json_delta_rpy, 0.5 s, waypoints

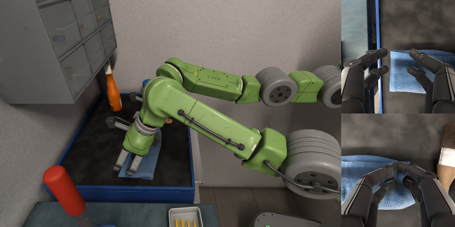R 781 -56 38, 45 7 -89, 18 -98 1, 0, tips 18 -4 147, 18 6 148, -18 13 148, -18 -7 146. L 769 108 68, 46 7 -89, 14 -99 0, 37, tips 18 26 147, 18 -26 147, -18 -26 147, -18 26 147. Camera 561 414 502, 18 -77 -61, -98 -22 -1

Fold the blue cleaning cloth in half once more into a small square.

{"right": {"position": {"x": -3.1, "y": 31.4, "z": 36.6}, "rotation": {"roll": -0.5, "pitch": -0.3, "yaw": -0.7}, "thumb": {"thumb_x": -0.1, "thumb_y": 18.7, "thumb_z": -10.2}, "index": {"index_x": 0.0, "index_y": -27.6, "index_z": -16.6}, "middle": {"middle_x": 0.0, "middle_y": -30.5, "middle_z": -16.1}, "ring": {"ring_x": 0.0, "ring_y": 23.8, "ring_z": -12.2}}, "left": {"position": {"x": -82.7, "y": 12.3, "z": 34.1}, "rotation": {"roll": 0.1, "pitch": 0.1, "yaw": 0.0}, "grip": 0.31, "thumb": {"thumb_x": 0.0, "thumb_y": 1.0, "thumb_z": 0.0}, "index": {"index_x": 0.0, "index_y": -1.1, "index_z": 0.0}, "middle": {"middle_x": 0.0, "middle_y": -1.1, "middle_z": 0.0}, "ring": {"ring_x": 0.0, "ring_y": 0.2, "ring_z": 0.0}}}
